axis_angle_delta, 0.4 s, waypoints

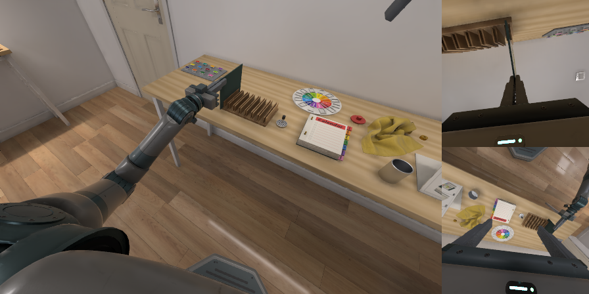R 555 -198 436, 27 18 -94, -3 98 18, 128. L 779 240 146, 96 -27 0, 27 96 0, 3. Base. Head 19 49. Camera 128 25 511, 62 21 -76, 32 -95 0

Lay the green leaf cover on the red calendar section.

right position: 0.0 0.0 0.0
left position: -0.3 0.1 3.8; rotation: 0.14 0.07 -0.99 0.5; gripper: 0.0
base: 0.0 0.0 0.0
